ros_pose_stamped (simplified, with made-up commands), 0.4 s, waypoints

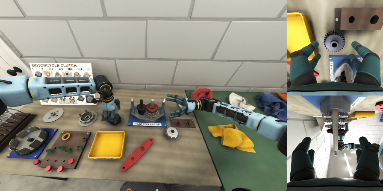R 490 -174 121, 8 99 -9, -100 8 0, 112, tips 19 -66 131, 19 66 131, -19 66 131, -19 -66 131. L 468 159 83, 0 0 -100, 100 -8 0, 79, tips 19 47 131, 19 -48 131, -19 -48 131, -19 47 131. Base. Head -2 45. Camera 136 -4 561, 71 -3 -70, -4 -100 0
right_pose: {position: {x: 0.4898, y: -0.1737, z: 0.1206}, orientation: {x: -0.499, y: 0.542, z: 0.458, w: 0.497}}
right_gripper: {position: 0.1117}
right_thumb: {thumb_x: 0.0189, thumb_y: -0.0661, thumb_z: 0.1309}
right_index: {index_x: 0.0186, index_y: 0.0663, index_z: 0.1311}
right_middle: {middle_x: -0.0186, middle_y: 0.0664, middle_z: 0.1309}
right_ring: {ring_x: -0.0186, ring_y: -0.0664, ring_z: 0.1313}
left_pose: {position: {x: 0.4682, y: 0.1594, z: 0.0832}, orientation: {x: 0.736, y: 0.677, z: 0.001, w: 0.001}}
left_gripper: {position: 0.0792}
left_thumb: {thumb_x: 0.0190, thumb_y: 0.0475, thumb_z: 0.1307}
left_index: {index_x: 0.0186, index_y: -0.0479, index_z: 0.1311}
left_middle: {middle_x: -0.0186, middle_y: -0.0480, middle_z: 0.1311}
left_ring: {ring_x: -0.0186, ring_y: 0.0467, ring_z: 0.1312}
base: {forward: 0.0000, left: 0.0000, turn_left: 0.000}
head: {pan: -0.038, tilt: 0.778}

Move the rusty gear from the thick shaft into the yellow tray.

right_pose: {position: {x: 0.4899, y: -0.1739, z: 0.1205}, orientation: {x: -0.499, y: 0.542, z: 0.458, w: 0.497}}
right_gripper: {position: 0.1113}
right_thumb: {thumb_x: 0.0189, thumb_y: -0.0661, thumb_z: 0.1305}
right_index: {index_x: 0.0186, index_y: 0.0659, index_z: 0.1310}
right_middle: {middle_x: -0.0186, middle_y: 0.0663, middle_z: 0.1309}
right_ring: {ring_x: -0.0186, ring_y: -0.0663, ring_z: 0.1314}
left_pose: {position: {x: 0.4769, y: 0.0921, z: 0.1956}, orientation: {x: 0.736, y: 0.677, z: 0.001, w: -0.001}}
left_gripper: {position: 0.0783}
left_thumb: {thumb_x: 0.0190, thumb_y: 0.0475, thumb_z: 0.1306}
left_index: {index_x: 0.0186, index_y: -0.0469, index_z: 0.1311}
left_middle: {middle_x: -0.0186, middle_y: -0.0478, middle_z: 0.1311}
left_ring: {ring_x: -0.0186, ring_y: 0.0476, ring_z: 0.1312}
base: {forward: 0.0001, left: -0.0001, turn_left: 0.000}
